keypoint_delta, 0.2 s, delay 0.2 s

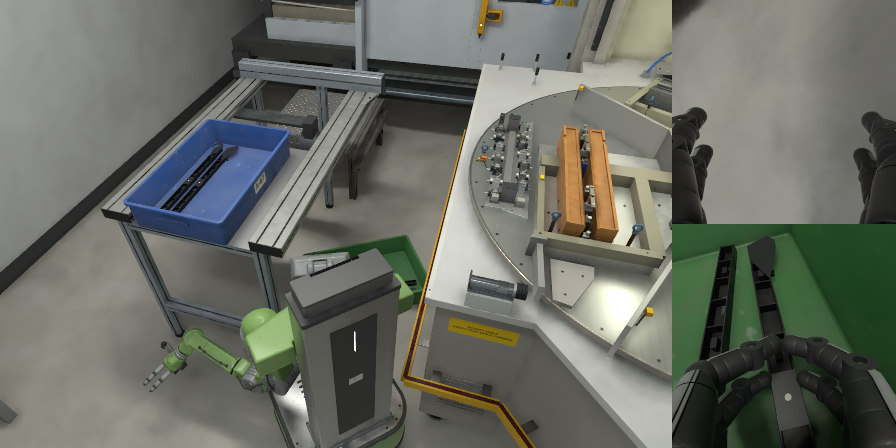R 103 1878 1471, 77 63 7, 1 10 -99, 0, tips 18 -9 143, 18 6 142, -18 19 146, -18 -19 146. L -791 1716 958, -66 71 -25, 27 54 80, 126, tips 18 74 147, 18 -74 147, -18 -74 147, -18 74 147. Camera 1918, -3 68 73, 100 4 0

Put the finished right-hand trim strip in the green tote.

R500500500500496534500503466t500483503i500519504m500507500r500493500 L500500500
